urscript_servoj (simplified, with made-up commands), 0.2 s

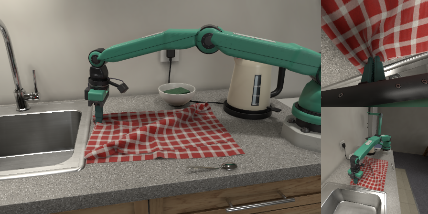R joints -25 72 33 69 -9, 625 293 16, 9 4 -99, -56 83 -2, 3. Camera -6 842 400, 52 -76 -38, -83 -56 -1
servoj([-0.4382, 1.2594, 0.5798, 1.1988, -0.1513])
rq_move(249)

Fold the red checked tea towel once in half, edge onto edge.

servoj([-0.4258, 1.2606, 0.5312, 1.2470, -0.1646])
rq_move(244)
